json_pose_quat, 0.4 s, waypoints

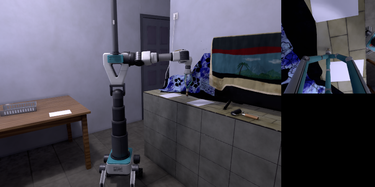R 364 -709 1011, 0 0 -100, 4 100 0, 0, tips 0 -4 200, 4 4 200, -6 3 199. Base. Camera -1641 -315 1403, 97 6 -22, 5 -100 -2
{"arm": {"position": [0.364, -0.709, 1.011], "rotation": [0.000, -0.022, -1.000, 0.001], "gripper": 0.000, "thumb": [0.000, -0.004, 0.200], "index": [0.004, 0.004, 0.200], "middle": [-0.006, 0.003, 0.199]}, "base": [0.000, 0.000, 0.000]}

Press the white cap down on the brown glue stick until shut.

{"arm": {"position": [0.365, -0.709, 1.003], "thumb": [0.000, 0.002, 0.197], "index": [-0.003, -0.002, 0.197], "middle": [0.000, 0.000, 0.197]}}
